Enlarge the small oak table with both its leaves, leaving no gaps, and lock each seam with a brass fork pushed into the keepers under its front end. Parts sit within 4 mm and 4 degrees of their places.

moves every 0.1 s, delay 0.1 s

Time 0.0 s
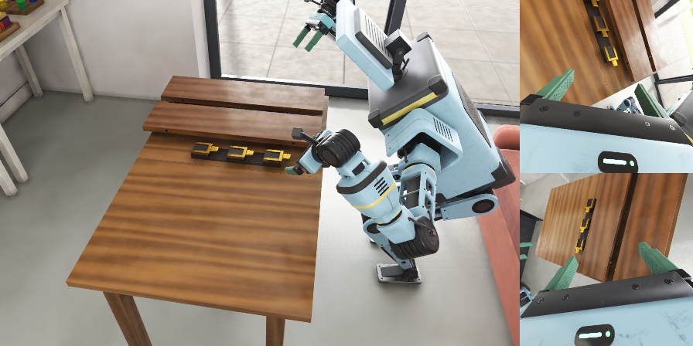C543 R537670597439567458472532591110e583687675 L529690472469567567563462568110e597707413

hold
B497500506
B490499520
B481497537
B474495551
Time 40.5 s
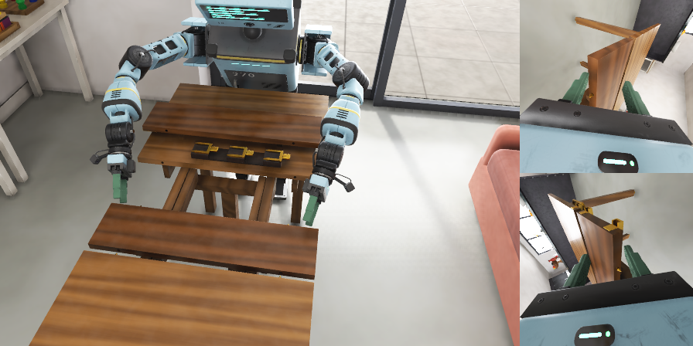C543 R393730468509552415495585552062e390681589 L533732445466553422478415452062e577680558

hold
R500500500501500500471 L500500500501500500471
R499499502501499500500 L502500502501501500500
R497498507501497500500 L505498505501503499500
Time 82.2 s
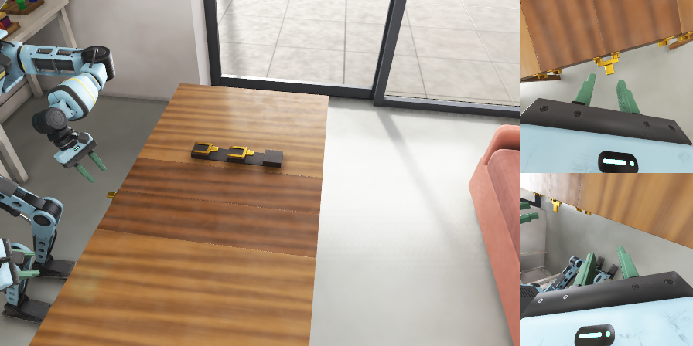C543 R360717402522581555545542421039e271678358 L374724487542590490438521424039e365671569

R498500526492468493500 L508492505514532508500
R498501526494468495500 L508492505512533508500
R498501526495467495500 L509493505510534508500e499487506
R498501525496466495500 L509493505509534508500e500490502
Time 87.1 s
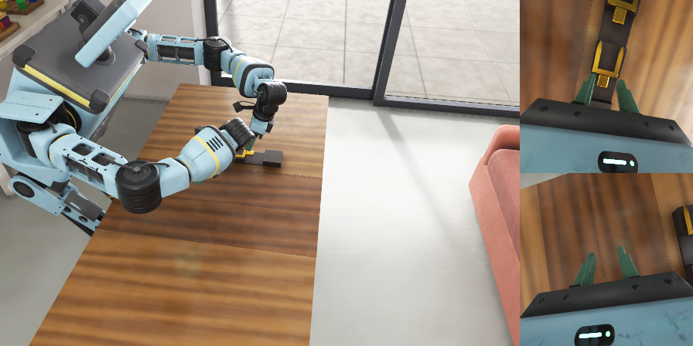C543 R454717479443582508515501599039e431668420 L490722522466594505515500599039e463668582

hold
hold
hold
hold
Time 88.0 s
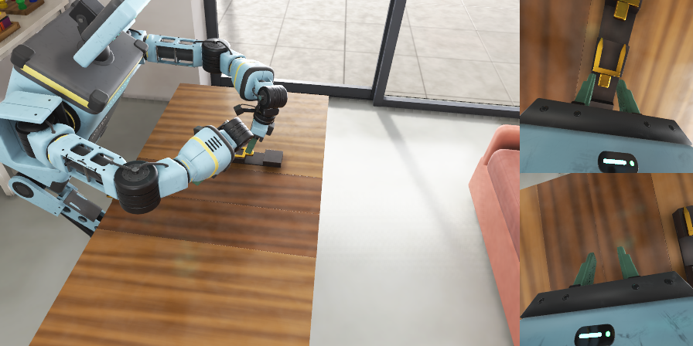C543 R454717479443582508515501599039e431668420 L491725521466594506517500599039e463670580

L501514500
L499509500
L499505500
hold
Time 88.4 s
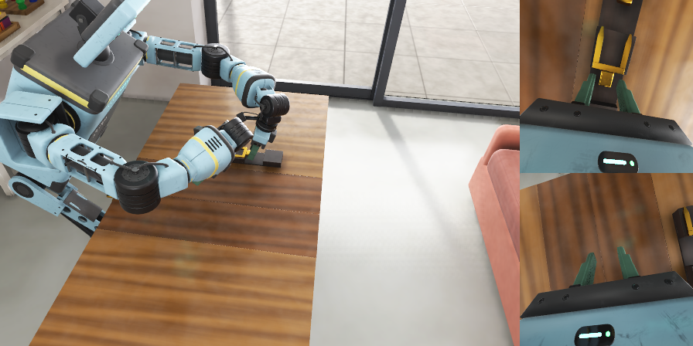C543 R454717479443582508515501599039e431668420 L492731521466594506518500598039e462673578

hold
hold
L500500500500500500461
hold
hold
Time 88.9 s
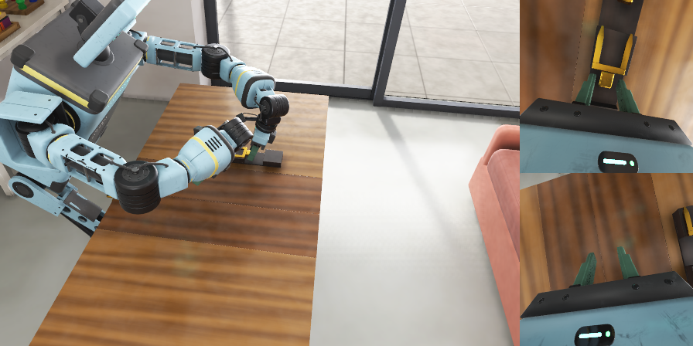C543 R454717479443582508515501599039e431668420 L492732521466594506518500598031e462673578

hold
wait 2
R500500501 L500499500
R500500503e502496503 L500497500
R502501509e505492508 L500491500
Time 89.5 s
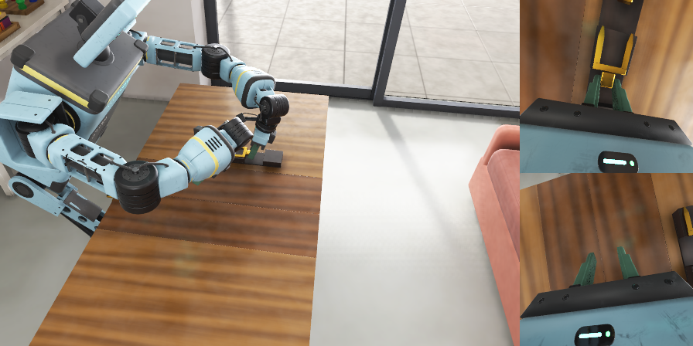C543 R454717479443582508515501599039e431668420 L492732521466594506518500598021e462673578

R504501516e508492513 L500484500
R505502525e512497521 L500480506
R506503533 L502479515
R508503538 L504483527
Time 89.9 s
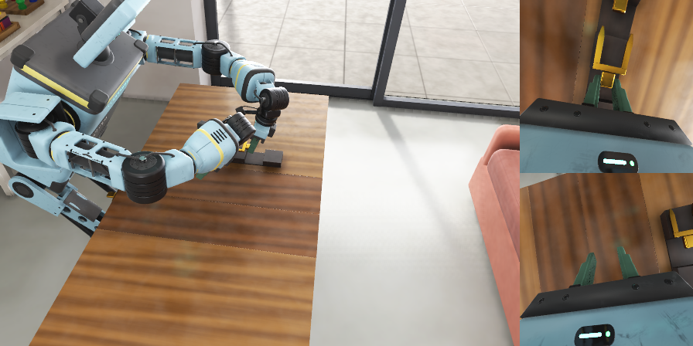C543 R456717488443582508515501599039e434666426 L492725523466594506518500598021e463670580

R508503540 L505490538
R508503541 L506493547500499500500
R508503540 L507494549
R508503540 L507494549
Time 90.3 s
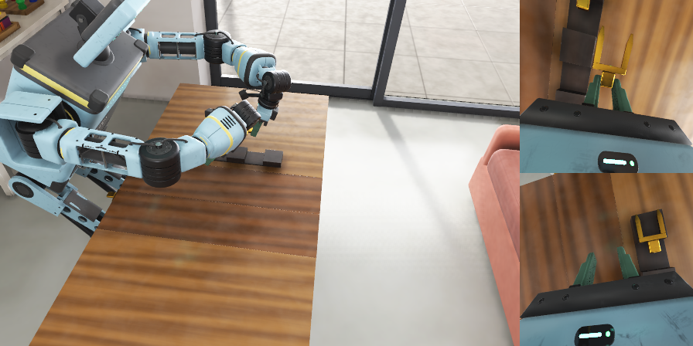C543 R459719506443582508515501599039e440668441 L495720540467594506517500599021e463668594

R508503539e506500539 L507495549
R507503535e503499535 L507495547500499500500
R506503529 L506495542
R504502519 L504496530
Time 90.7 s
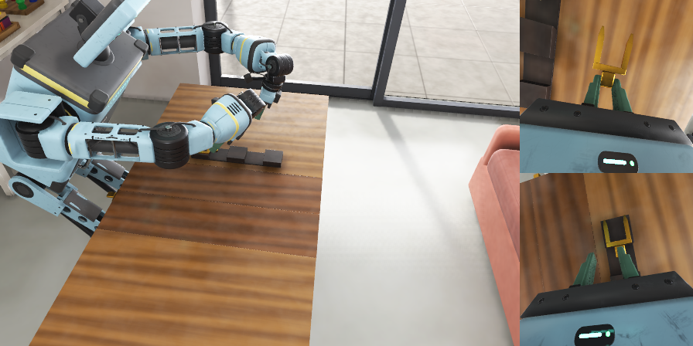C543 R463720522443582508515501599039e443668458 L498718562467594505516500599021e460667610

R502501510 L503498517
R501500503 L501499507
R501500501 L501499503
hold
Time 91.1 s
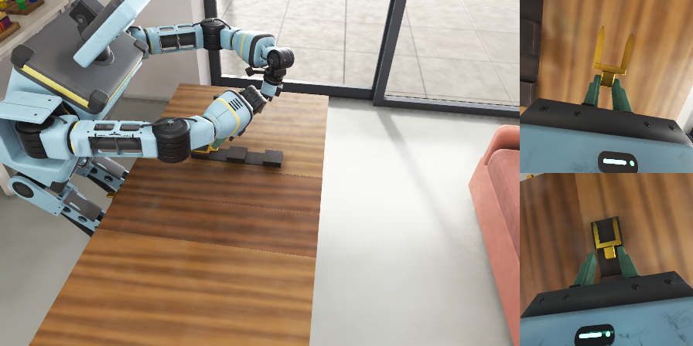C543 R464720526443582508515501599039e443669464 L499718568467594505516500599021e459666616

L500500500
hold
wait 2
R500507501501501500500
R500514501
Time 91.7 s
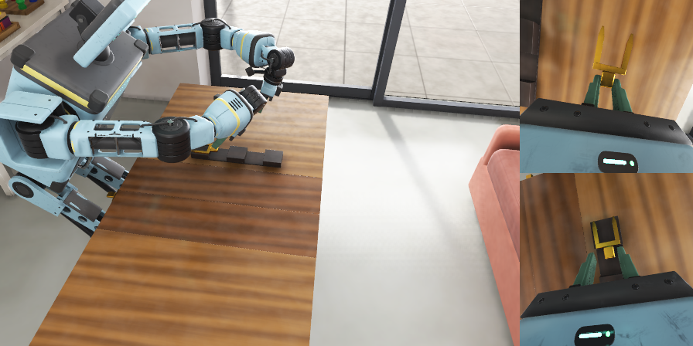C543 R464721526443582509516500599039e443669465 L500718568467594505516500599021e458666616

R499519501500501500500
R498520502
R497515502
R496508501
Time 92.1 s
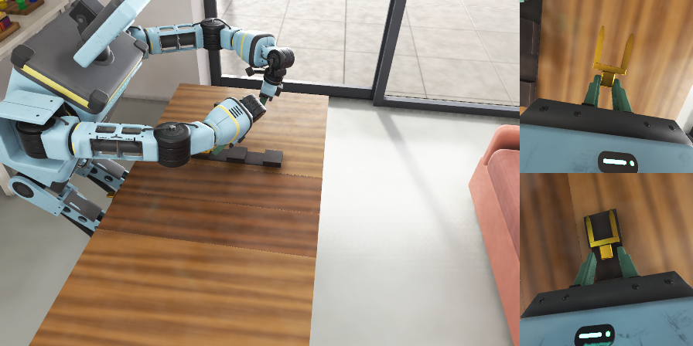C543 R463729527443582510517500599039e443673465 L500718568467594505516500599021e458666616

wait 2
R500500500
hold
R500500500500501500461
hold
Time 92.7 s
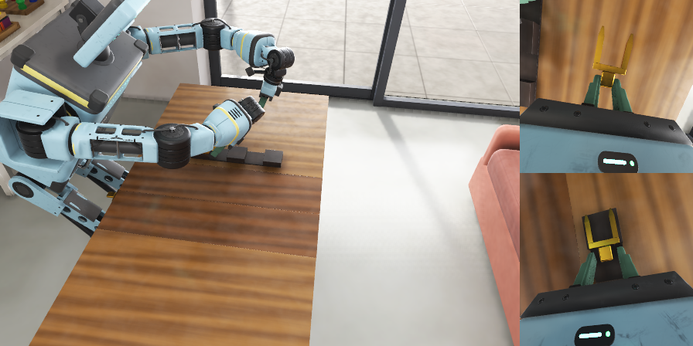C543 R462730527443582510517500599039e443674465 L500718568467594505516500599021e458666616

hold
hold
hold
R500498500
R500495500
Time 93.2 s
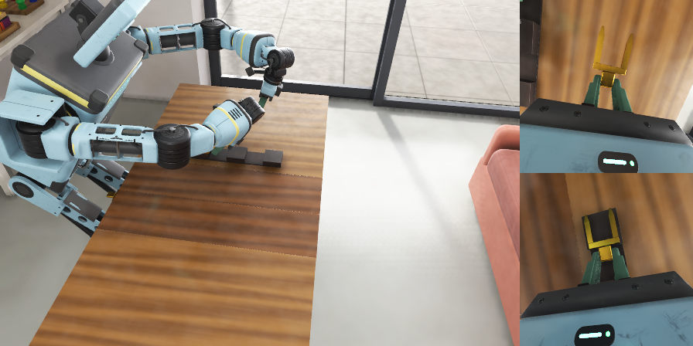C543 R462730527443582510518500598021e443674464 L500718568467594505516500599021e458666616

R500487500
R500480500
R500474499
R500474500
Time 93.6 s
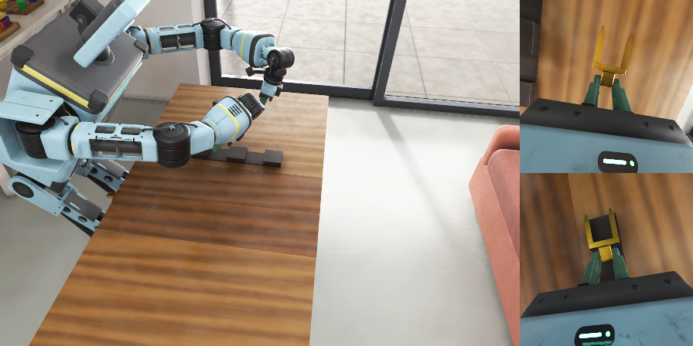C543 R462725527444582510518500598021e443672464 L500718568467594505516500599021e458666616

R500481500
R500490500
R500495500
hold
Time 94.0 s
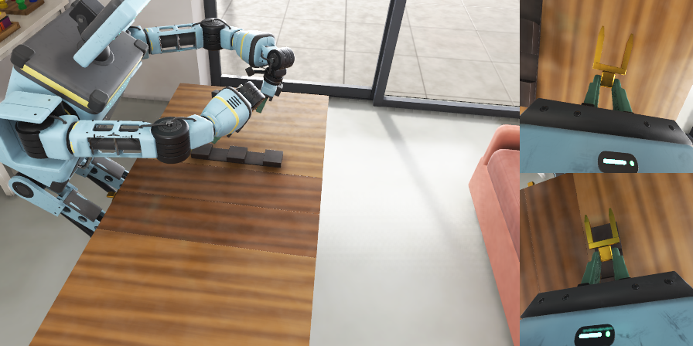C543 R462717527443582510518500598021e443668463 L500718568467594505516500599021e458666616

hold
hold
B497500500
B491501500
B481503500
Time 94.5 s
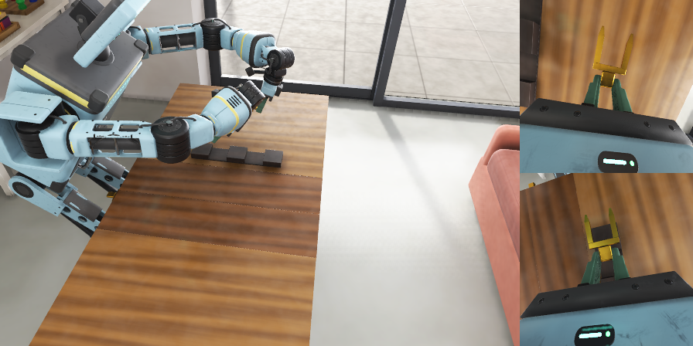C543 R462716527443582510518500598021e443668463 L499718568467594505516500599021e458666616

B470504500
R498498501 B461505499
B454506499
B447507499
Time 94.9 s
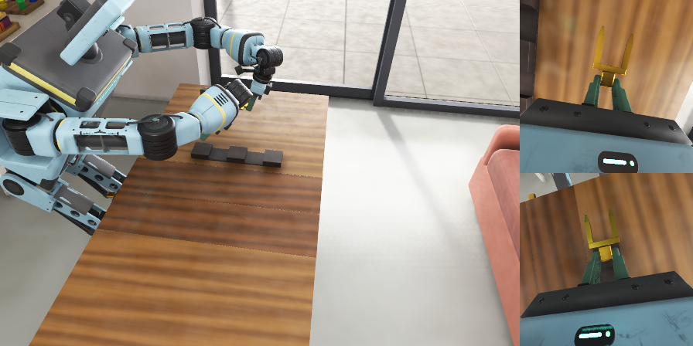C543 R451716530443582510518500598021e431668466 L488718572467594505516500599021e447666619

B442508500
B437509500
B434509499
B433509499
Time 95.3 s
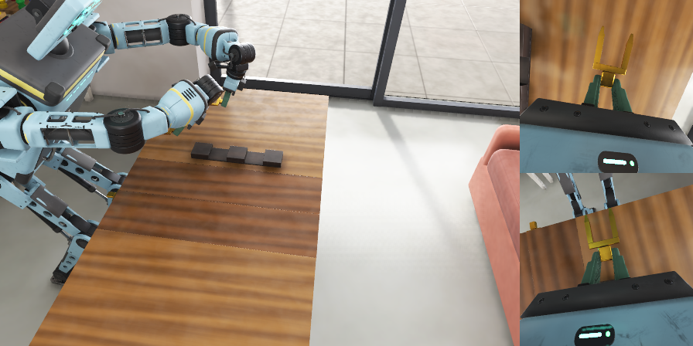C543 R426716538443582510518500598021e407668474 L464718579467594506516500599021e422666627

B434509499
B436509499
B441508500
B446508500
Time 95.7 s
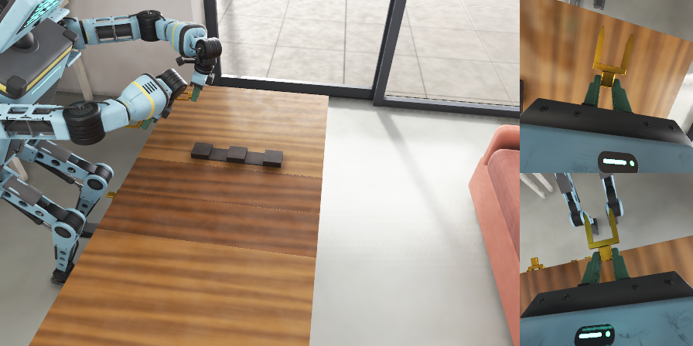C543 R397716546444582511518500598021e378668482 L435717588467594506516500599021e394666635

B452507499
L501500500500500501500 B460506499
B468504500
B477503500
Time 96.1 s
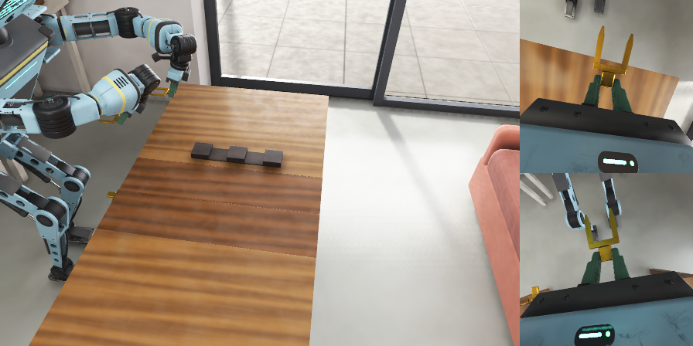C543 R376716553444582511518500598021e357668489 L414717594467594506517500599021e374666642

B487502500
hold
hold
hold
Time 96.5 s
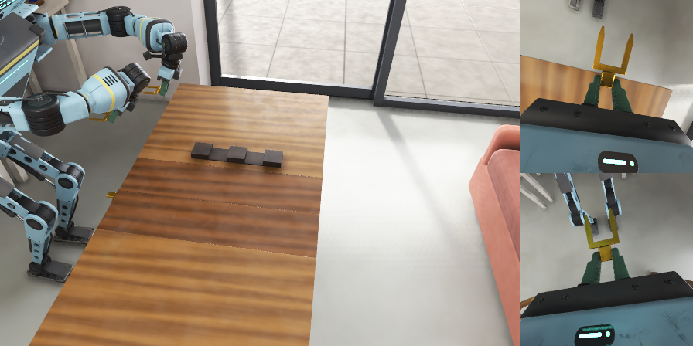C543 R370716555444582511518500598021e351668491 L407717596466594506517500599021e367666644

hold
hold
hold
hold
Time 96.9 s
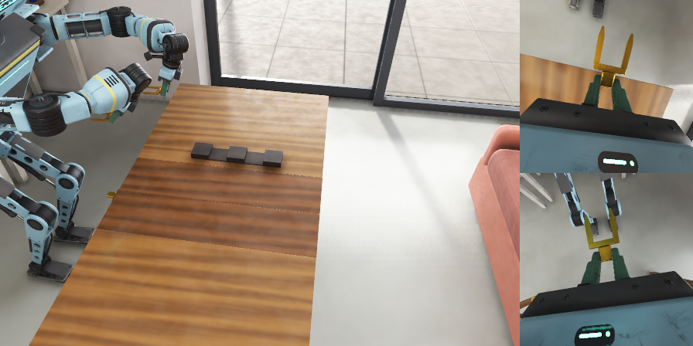C543 R371716555444582511518500598021e351668491 L408718596466594506517500599021e367666644

R500500497499502500500 L499500498500498500500
R499501493497505499500 L497499495501495499500
R498503483494513496500 L494500488502487497500
R496504472490520494500 L491500481502480494500
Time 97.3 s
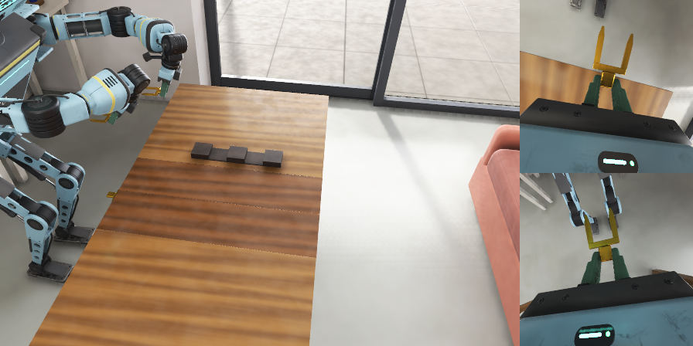C543 R370717552446583511525503597021e351667489 L407718594467594504510499599021e367666644

R495505465488525493500 L487500476503474493500
R495506462487528492500 L486500474503470492500
R496505460486529492500 L486500472503468492500
R496505460485528492500e485482461 L486500472503468492500
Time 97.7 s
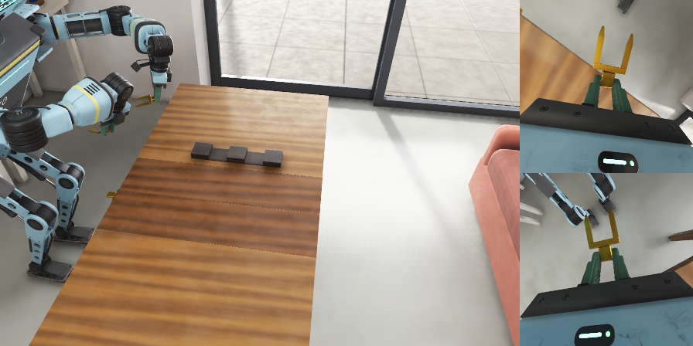C543 R368719537461591514561514578021e347663468 L402718584479598498470496595021e366667647

R495506459485529491500e484480465 L485500472504468492500
R495505459487529491500e482482467 L485500474504468492500
R496505459490530492500e479485466 L486499474503468492500
R496505460492531491500e476488465 L486500473502468492500
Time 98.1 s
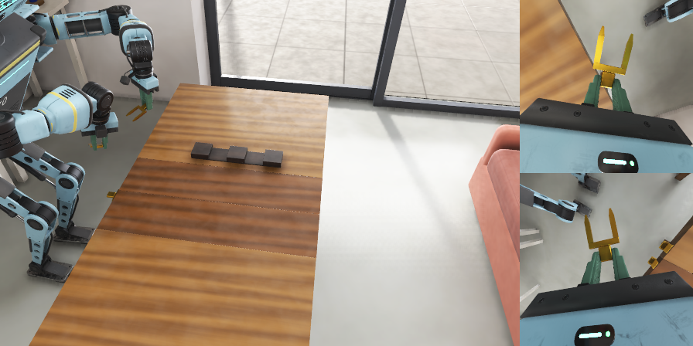C543 R366722519479597508590516540021e340655452 L395718572495600497428498569021e367666645

R495505461495531491500 L486501473500468493500
R496504461497531490500 L486499473497468493500
R495505460498531490500 L485500472494468493500
R495505460498531489500 L485500472492469493500
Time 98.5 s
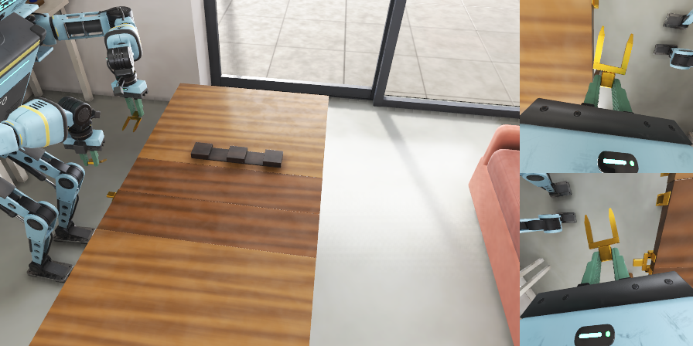C543 R364724501497600507600504493021e328652436 L389718559509600495404510527021e369665639

R496504460498532489500 L485499472491468493500
R496504460498532490500e466502474 L486499473491468494500
R496504460500531490500e465504477 L486500474492469494500
R495505460502531489500e460509476 L486500473492469493500
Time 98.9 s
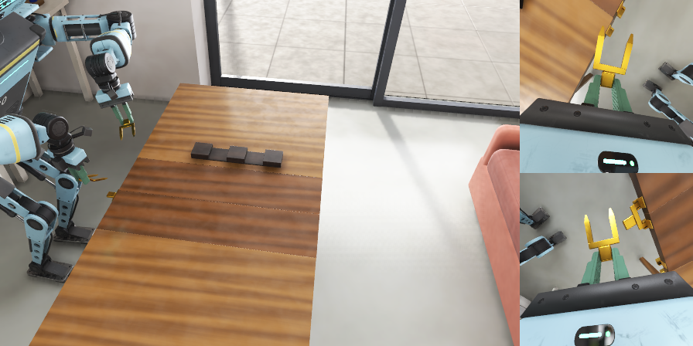C543 R363726483515599502584488447021e313653423 L383718547523597490405520478021e370666632

R495505460505530489500e455512477 L486500474492468493500
R496503460508530488500e448515479 L487501476491468493500
R496503461510529487500e446515482 L488507482489469493500
R495504461510529487500 L490514489487470493500
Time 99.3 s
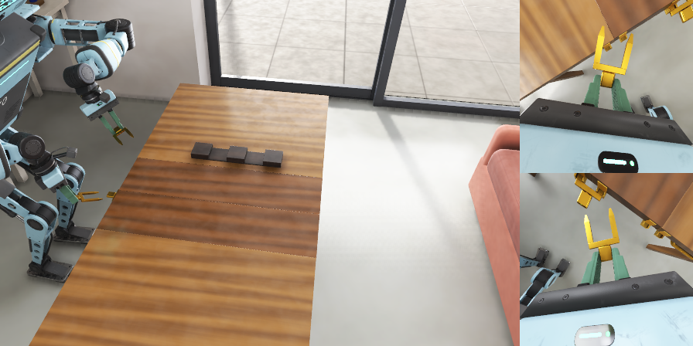C543 R361728465533594500548483414021e293658413 L377718536538592492429524434021e372668619

R495504461510529487500 L492519495485471493500
R495503461510529487500 L493523499484472494500
R496503463509526488500 L494522501485475494500
R496502468507522490500 L495518502487479495500e496519496
